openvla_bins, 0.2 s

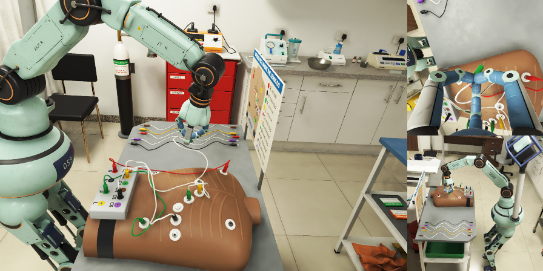R -51 11 859, -25 71 66, 71 60 -37, 1, tips 0 -9 133, 7 2 131, -6 6 134. Base. Camera 631, 6 -86 -50

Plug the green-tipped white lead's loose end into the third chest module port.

112 126 111 117 140 163 0 128 128 128 128 128 128 128 128 128 128 128 128
